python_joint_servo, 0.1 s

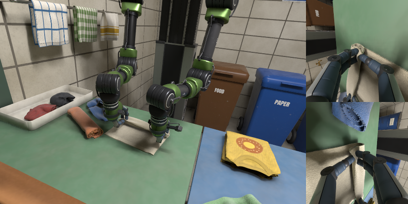R joints -17 8 91 2 -104 -162, 390 -90 842, -71 0 -70, -70 0 71, 1, tips 0 -14 145, 12 4 147, -12 5 147. L joints -14 9 90 1 -104 -166, 398 116 840, -71 0 -70, 70 0 -71, 1, tips 0 14 144, 12 -4 148, -12 -4 147. Torso joints 656. Base. Camera 1011 264 1273, -86 -29 -43, -36 93 8
right.servo_j([-0.302, 0.148, 1.583, 0.032, -1.816, -2.832])
right.gripper.move(0.001)
right.move_thumb(0.000, -0.014, 0.145)
right.move_index(0.012, 0.004, 0.147)
right.move_middle(-0.012, 0.005, 0.147)
left.servo_j([-0.242, 0.152, 1.571, 0.024, -1.810, -2.898])
left.gripper.move(0.001)
left.move_thumb(0.000, 0.014, 0.144)
left.move_index(0.012, -0.004, 0.148)
left.move_middle(-0.012, -0.004, 0.147)
torso.move(0.656)
base.move(0.000, 0.000, 0.000)

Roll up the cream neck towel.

right.servo_j([-0.313, 0.115, 1.634, 0.012, -1.768, -2.829])
right.gripper.move(0.000)
right.move_thumb(0.000, -0.002, 0.140)
right.move_index(0.012, -0.006, 0.143)
right.move_middle(-0.012, -0.005, 0.143)
left.servo_j([-0.250, 0.118, 1.623, 0.007, -1.763, -2.895])
left.gripper.move(0.000)
left.move_thumb(0.000, 0.004, 0.141)
left.move_index(0.012, 0.007, 0.142)
left.move_middle(-0.012, 0.005, 0.143)
